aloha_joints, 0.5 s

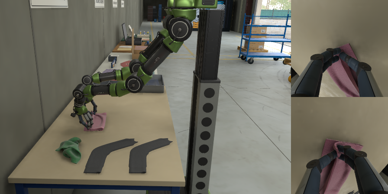R joints -9 34 48 13 -68 158, 622 -118 848, -39 -8 -92, -80 -47 38, 0, tips 0 -8 144, 12 1 145, -12 1 145. L joints -11 32 51 13 -68 160, 611 97 846, -39 8 -92, 79 -49 -37, 0, tips 0 9 146, 12 -5 147, -12 -8 146. Torso joints 713. Base. Camera 254 1590 1556, 0 -95 -32, -100 -1 2
[-0.187, 0.563, 0.889, 0.228, -1.192, 2.794, 0.00, 0.000, 0.009, 0.146, 0.012, -0.005, 0.147, -0.012, -0.008, 0.146, -0.152, 0.593, 0.845, 0.227, -1.185, 2.766, 0.00, 0.000, -0.008, 0.144, 0.012, 0.001, 0.145, -0.012, 0.001, 0.145, 0.713, 0.000, 0.000, 0.000]

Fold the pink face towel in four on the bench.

[-0.189, 0.573, 0.872, 0.220, -1.190, 2.798, 0.00, 0.000, -0.021, 0.127, 0.012, 0.018, 0.134, -0.012, 0.015, 0.135, -0.151, 0.594, 0.840, 0.227, -1.182, 2.764, 0.00, 0.000, 0.016, 0.129, 0.012, -0.019, 0.134, -0.012, -0.017, 0.135, 0.713, 0.000, 0.000, 0.000]
